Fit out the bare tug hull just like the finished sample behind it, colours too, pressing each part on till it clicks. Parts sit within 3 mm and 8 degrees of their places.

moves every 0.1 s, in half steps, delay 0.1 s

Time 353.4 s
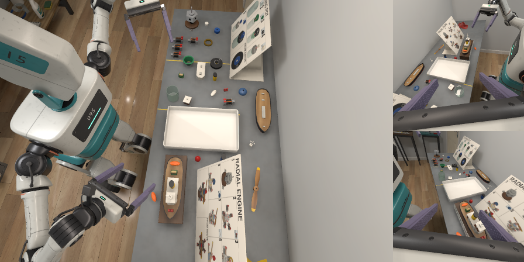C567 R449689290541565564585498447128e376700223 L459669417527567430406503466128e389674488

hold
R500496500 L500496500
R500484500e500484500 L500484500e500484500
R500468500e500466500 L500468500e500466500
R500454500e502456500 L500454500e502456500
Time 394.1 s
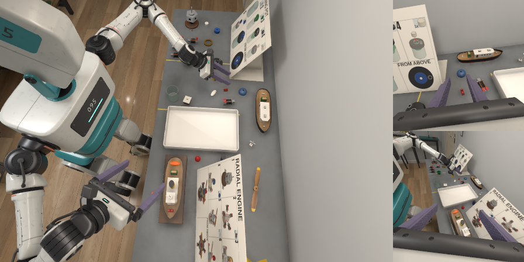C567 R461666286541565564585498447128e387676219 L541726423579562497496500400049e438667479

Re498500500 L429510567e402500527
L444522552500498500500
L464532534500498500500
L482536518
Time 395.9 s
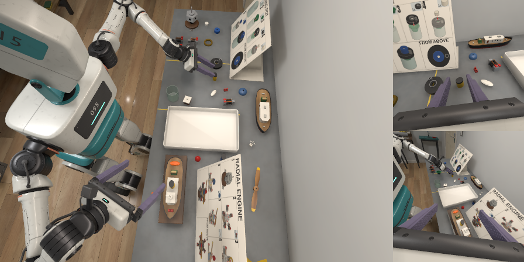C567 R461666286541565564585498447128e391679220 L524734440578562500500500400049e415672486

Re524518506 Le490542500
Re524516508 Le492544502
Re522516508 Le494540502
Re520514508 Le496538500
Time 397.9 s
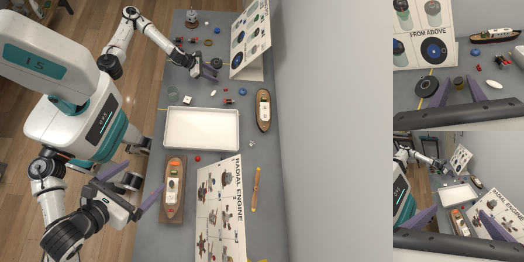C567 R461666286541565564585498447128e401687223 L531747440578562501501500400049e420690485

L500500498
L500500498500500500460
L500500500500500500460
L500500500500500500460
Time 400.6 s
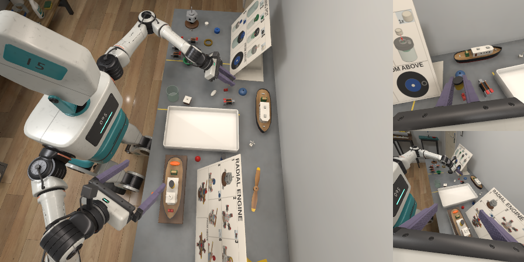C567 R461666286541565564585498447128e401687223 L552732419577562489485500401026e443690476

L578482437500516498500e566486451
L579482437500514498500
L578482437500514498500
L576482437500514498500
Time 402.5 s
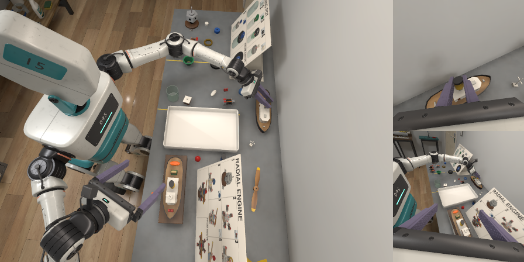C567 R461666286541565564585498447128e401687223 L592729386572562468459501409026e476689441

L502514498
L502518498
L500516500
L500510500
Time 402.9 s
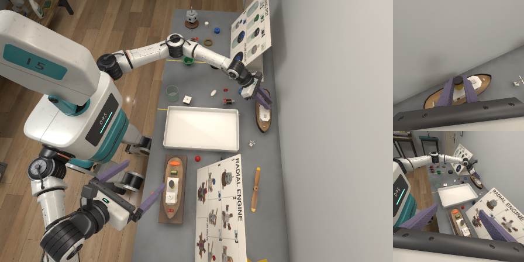C567 R461666286541565564585498447128e401687223 L592732385571562468459500409026e476690440

L500508500
L500512500
L500516500
L500522500
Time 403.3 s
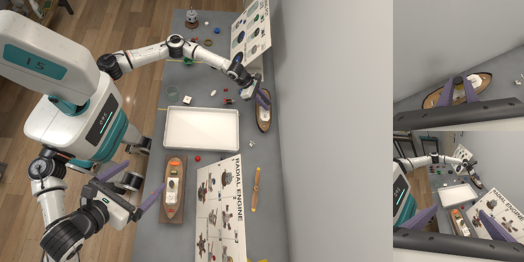C567 R461666286541565564585498447128e401687223 L592735385571562468459500409026e476691440

L500526500
L498532500
L498538502
L498540502
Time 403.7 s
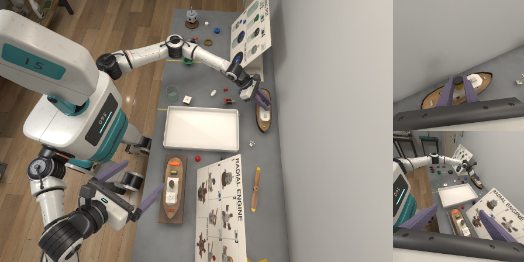C567 R461665286541565564585498447128e401687223 L592735385573561468459500409026e476693441

L500536502
L500520502
L500504500
L500496500
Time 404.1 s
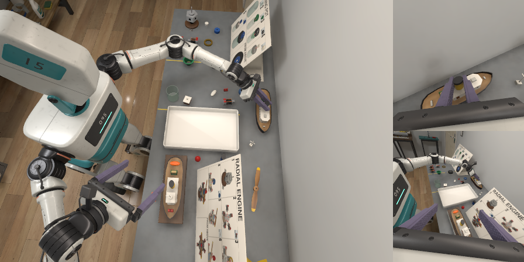C567 R461666286541565564585498447128e401687223 L592735385572561468459500409026e476693441

L498492500
hold
L500492500
hold
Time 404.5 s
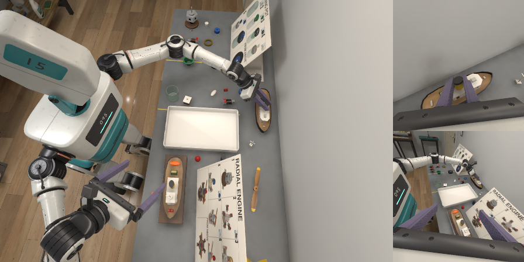C567 R461666286541565564585498447128e401687223 L592735386571563468459500409026e476692441

hold
hold
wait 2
L500500500
L500502500500500500510
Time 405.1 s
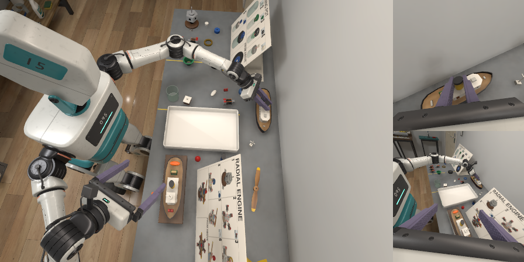C567 R461666286541565564585498447128e401687223 L592735385571563468459500409026e476692440

L498502500500500500507
hold
hold
hold
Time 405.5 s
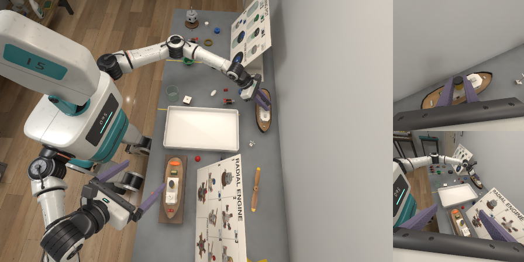C567 R461666286541565564585498447128e401687223 L592735385571562468459500409026e476692440

hold
L498502502
L492486504
L484468508
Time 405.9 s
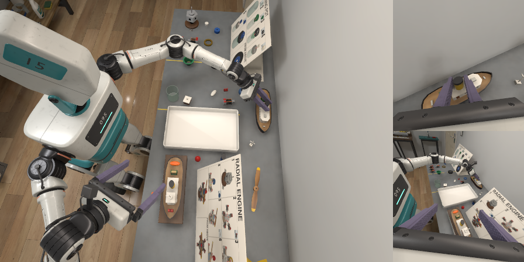C567 R461666286541565564585498447128e401687223 L591735386571563468459500409033e476692441

L472450512e482472532
L460440512
L442442508502500504500
L426454501504498508529
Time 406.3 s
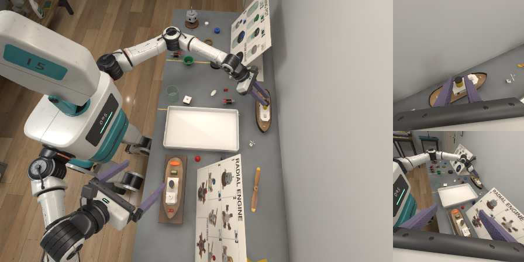C567 R461666286541565564585498447128e401687223 L584723388571563469459500409033e473687447

L414480499504498510500
L408508501504498512500
L422534501502498510500
L444544500502500508500
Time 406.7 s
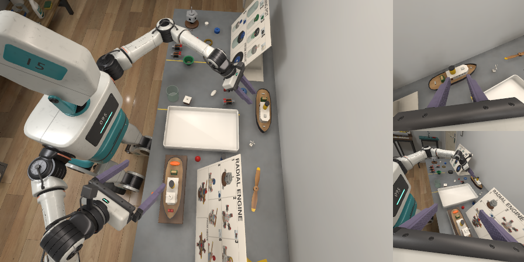C567 R461666286541565564585498447128e401687223 L566720388568568472461500408060e466684457

L470534500
hold
hold
hold
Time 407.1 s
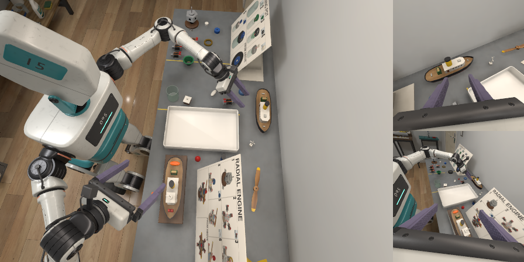C567 R461666286541565564585498447128e401687223 L560726389566570472461500408062e463685461

B496500500
B485500500
L498498500 B470500500
B457500501
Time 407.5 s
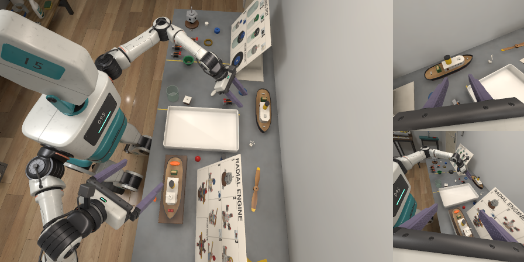C567 R458666287541565564585498447128e399687224 L557726390565570472461500408062e461685461

B448500501
B443500501
B443500501
B448500501
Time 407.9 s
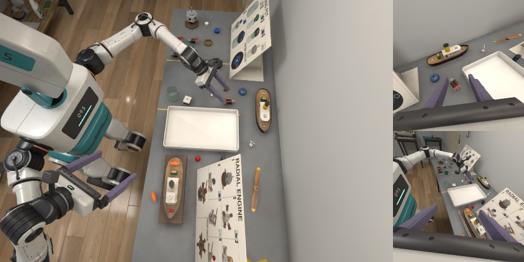C567 R435666294541565564585498448128e379687231 L534726397566570472461500408062e440685468

B458500501
B471500500
B487500500
hold
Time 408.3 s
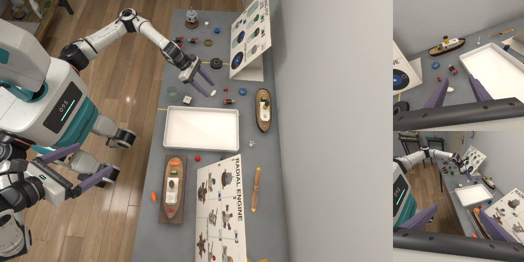C567 R419665300541565564585498447128e360687236 L518726403566570472461500408062e421685474

hold
hold
hold
hold
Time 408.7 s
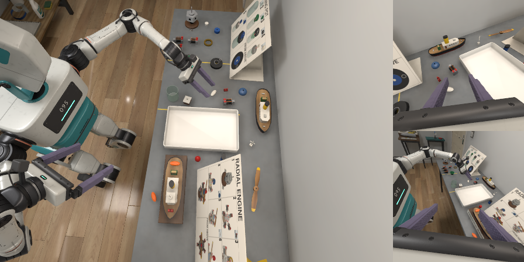C567 R420666299541565564585498448128e360687237 L519726403566570472461500408062e421685474

L474506500500498502500
L446512499502498504500
L428516501502498506500
L418520501502496508500
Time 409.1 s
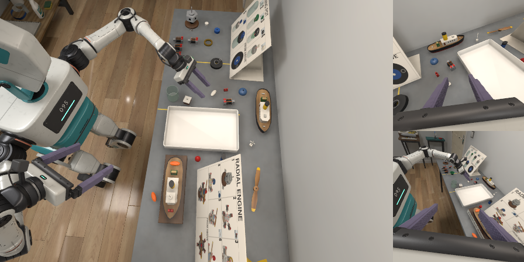C567 R420666299541565564585498448128e360687237 L511728403565571474462500407062e419686476

L412522501504496508500
L414520501504496506500
L428518499502498506500
L444514499502498506500
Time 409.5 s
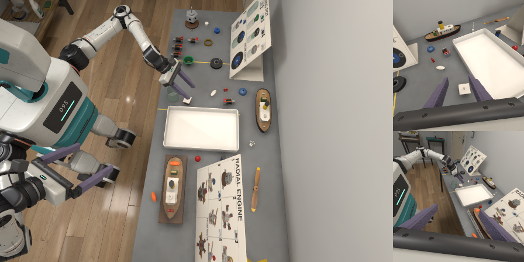C567 R420666299541565564585498448128e360687237 L492732403562575477465500406062e412687482

L462510500
L476506500500500504500
L488504500
hold
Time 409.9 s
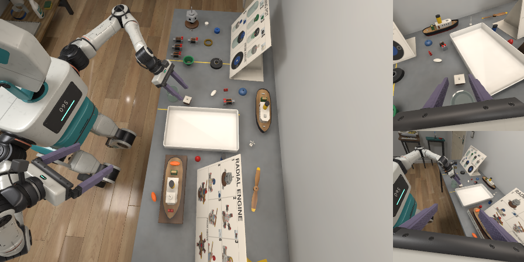C567 R420666299541565564585498448128e360687237 L485734403561576478466500406062e409688485

L500500500
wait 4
L502500500
hold
hold
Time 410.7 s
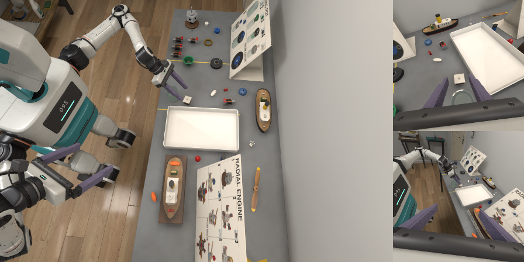C567 R420666299541565564585498448128e360687237 L485734403560577478466500406062e409688485

hold
L510520494502500504496
L520540490504500506500e522498484
L522548490502500506500
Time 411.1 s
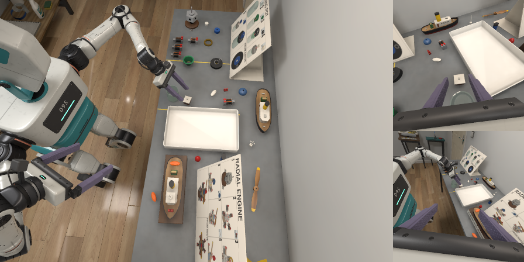C567 R420666300541565564585498448128e360687237 L486737402559578479466500406062e411688484

L520544492502498504500
L516538494
L512526496500500500500
L504514498
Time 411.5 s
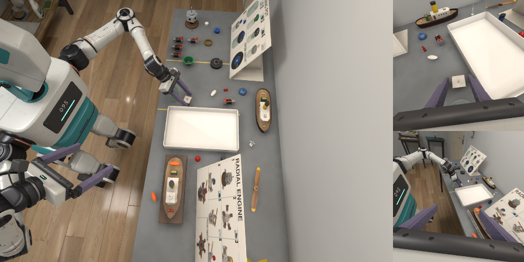C567 R420666299541565564585498448128e360687237 L490746401557580480467500406058e415689480

hold
hold
L500498500500500500460
L500498502500500500460
L500500500500500500460
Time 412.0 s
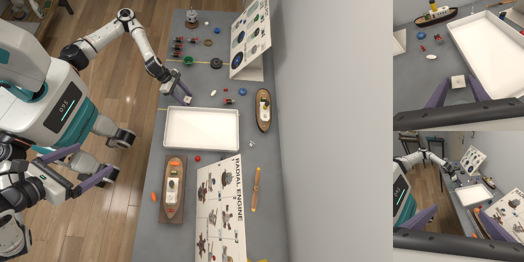C567 R420666299541565564585498448128e360687237 L491747401557580480466500406058e416689480

L500500500
L500500500500500500460
L500500500500500500461
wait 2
L500498500
L500482500
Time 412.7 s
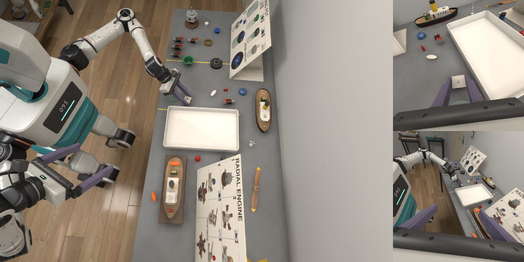C567 R420666299541565564585498448128e360687237 L491747401557580480466500406039e415689480

L498466502
L490456504
L486454506
L490470504
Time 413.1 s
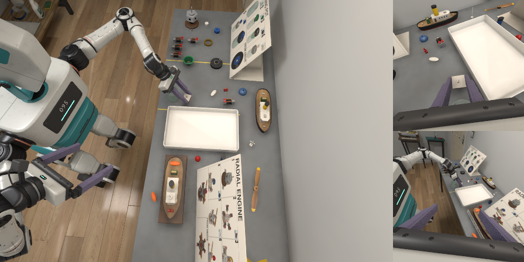C567 R420666299541565564585498448128e360687237 L490741401557580480466500406039e415688480

hold
hold
L500500500
R500490500e500490500 L500492500e500486500
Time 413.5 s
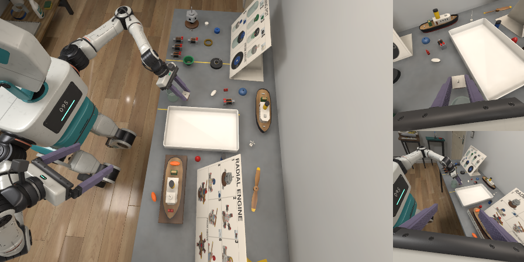C567 R420666299541565564585498448128e360687237 L488737402557580480466500406039e414687481

R500476500e500476500 L500476500e500470500
R500462500e498462500 L500460500e500458500
R500452500e504454502 L498450500e500458500
R500446500e506450504 L500446500e500456500
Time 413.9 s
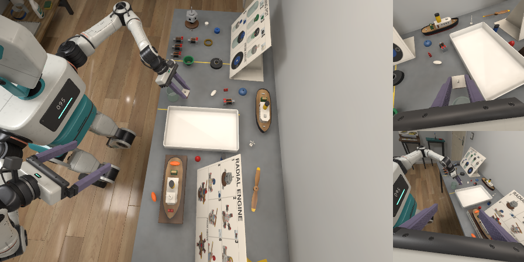C567 R420659299541565564585498448128e360682237 L488730402557580480466500406039e414681481

R500456500e502458502 L500458500e502460500
R500462500e500462500 L500462500e500462500
R500460500e498460500 L500462500e500460502
R500462500e498462498 L500460500e500460500
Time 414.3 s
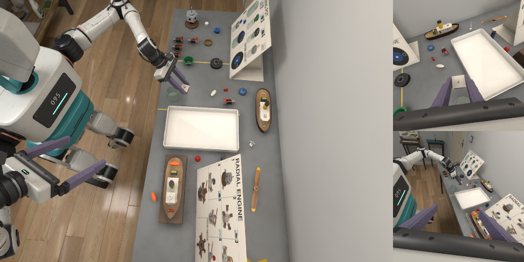C567 R420649299541565564585498448128e361672237 L488720402557580480466500406039e414672481

R500472500e494468496 L500472500e500462500
L500488500e500480500
Le498494502
hold
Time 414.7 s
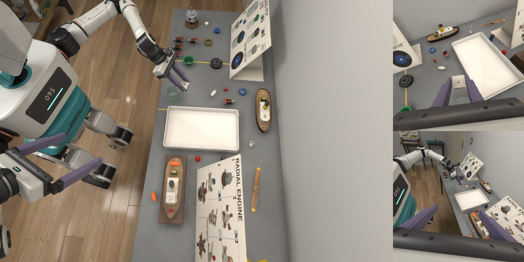C567 R420645299541565564585498448128e360665237 L488716402557580480466500406039e414665481

hold
hold
L520502522500494500500
L541506547500486500500
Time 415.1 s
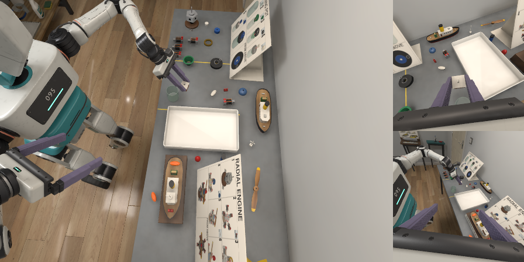C567 R420645299541565564585498448128e360666237 L489716402557580480467500406039e414665481

L557508565498480500500
L567508575500478500500
L571508579500476500500
L569508577500476498500
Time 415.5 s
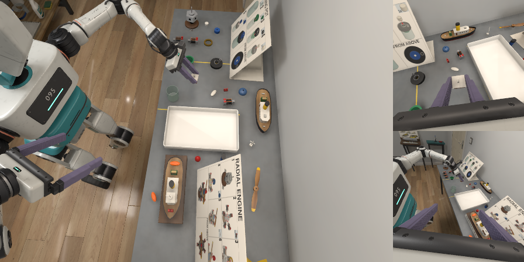C567 R420645299541565564585498448128e360666237 L502717417559580488481500402039e413666482

L561508571500478498500
L551504557500482498500
L530502532500490498500
hold
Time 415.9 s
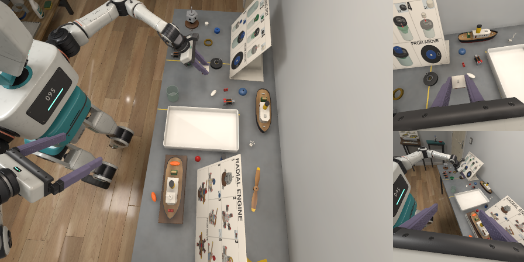C567 R420645299541565564585498448128e360666237 L515719430560580497496499400039e415667480

hold
hold
L500500500 B502500500
B510500500
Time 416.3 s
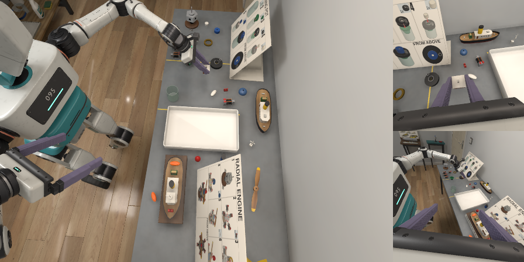C567 R420645299541565564585498448128e360666237 L515719431561579497496499400039e415667480

B524500500
B539500500
B549500500
B551500500
